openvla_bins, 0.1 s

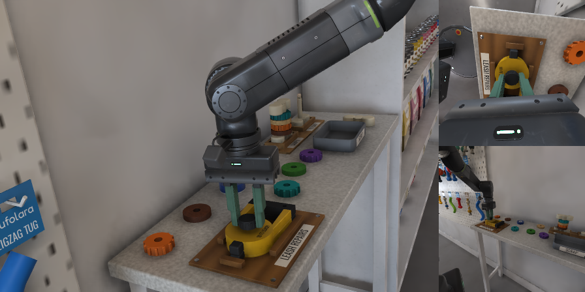R 47 119 728, 12 93 33, -93 -1 36, 30. Base. Camera 416, -11 -94 -34

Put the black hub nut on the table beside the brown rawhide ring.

128 127 128 124 89 114 0 128 128 128
